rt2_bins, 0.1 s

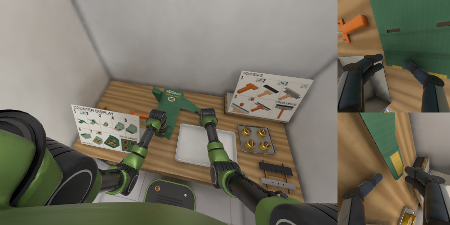R 672 -165 45, 72 -30 -63, 55 -32 77, 48, tips 0 -33 145, 12 32 146, -12 31 146. L 477 194 34, 13 45 -88, -24 -85 -47, 47, tips 0 32 146, 12 -32 147, -12 -32 147. Base. Head 12 58. Camera 101 14 922, 52 11 -85, 21 -98 0

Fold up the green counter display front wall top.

0 128 128 128 128 128 128 158 128 128 128 128 128 128 128 128 128 128 128 128 128 128 128 157 128 128 128 128 128 128 128 128 128 128 128 128 128 128
